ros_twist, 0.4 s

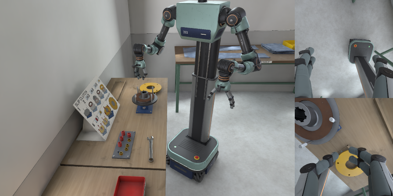R 361 -319 1039, -1 0 -100, 0 -100 0, 22, tips 0 -20 144, 12 19 146, -12 19 146. L 358 322 1038, 0 0 -100, 0 -100 0, 126, tips 0 75 145, 12 -74 147, -12 -74 147. Base. Camera 1441 678 1699, -65 -57 -50, -64 77 -4

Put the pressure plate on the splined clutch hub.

right_twist: {linear: {x: -0.001, y: 0.000, z: 0.000}, angular: {x: 0.00, y: 0.00, z: 0.00}}
right_gripper: {position: 0.028}
right_thumb: {thumb_x: 0.000, thumb_y: 0.000, thumb_z: 0.000}
right_index: {index_x: 0.000, index_y: 0.000, index_z: 0.000}
right_middle: {middle_x: 0.000, middle_y: 0.000, middle_z: 0.000}
left_twist: {linear: {x: -0.001, y: 0.000, z: 0.000}, angular: {x: 0.00, y: 0.00, z: 0.00}}
left_gripper: {position: 0.126}
left_thumb: {thumb_x: 0.000, thumb_y: 0.000, thumb_z: 0.000}
left_index: {index_x: 0.000, index_y: 0.000, index_z: 0.000}
left_middle: {middle_x: 0.000, middle_y: 0.000, middle_z: 0.000}
cmd_vel: {linear: {x: -0.044, y: 0.014}, angular: {z: -0.347}}
